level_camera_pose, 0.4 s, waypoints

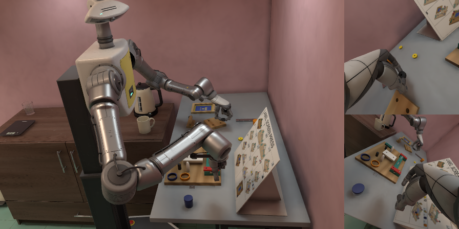R 93 770 959, 0 100 0, 16 0 99, 17, tips 16 27 122, 17 75 123, 7 47 80, -11 43 71. L 205 839 1523, 0 100 1, -95 0 31, 9, tips 17 -33 122, 18 -68 123, 7 -48 68, -11 -46 60. Base. Camera 922, -5 45 89, 99 11 0
R523693490500600500516500599017t500500500i500500500m500500500r500500500 L551710631500600501405500531009t500500500i500500500m500500500r500500500 B500500500

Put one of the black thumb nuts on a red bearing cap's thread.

Rt501501500 L542707603500600500413500549000t499493498i501507498
